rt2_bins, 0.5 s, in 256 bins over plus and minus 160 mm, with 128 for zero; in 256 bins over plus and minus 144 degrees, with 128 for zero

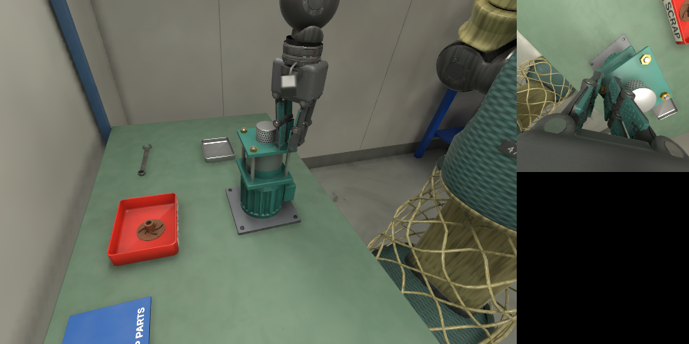R 611 -213 985, -1 0 -100, 46 -89 -1, 16. Camera 869 151 1234, -37 -70 -61, -90 43 5

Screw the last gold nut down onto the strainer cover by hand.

0 128 128 128 128 128 147 218
